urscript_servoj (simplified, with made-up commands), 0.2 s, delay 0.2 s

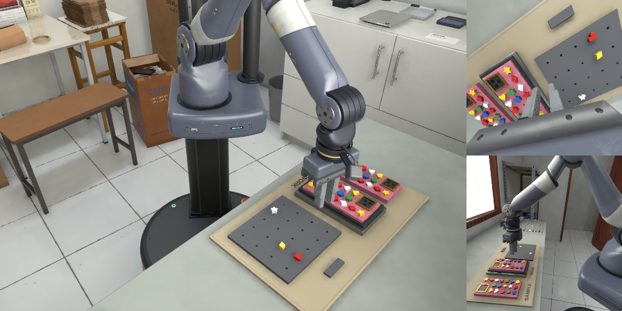R joints -29 50 78 0 52 3, 500 250 890, 0 0 -100, 45 -90 0, 19. Torso joints 533. Base. Camera 1116 5 1470, -80 6 -59, 8 100 -1
servoj([-0.5137, 0.8712, 1.3669, 0.0046, 0.9023, 0.0492])
rq_move(211)
set_torso([0.533])
set_base([0.000, 0.000, 0.0000])

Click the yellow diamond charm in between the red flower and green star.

servoj([-0.3591, 0.9118, 1.2866, 0.0015, 0.9422, 0.2003])
set_base([0.000, 0.000, 0.0002])
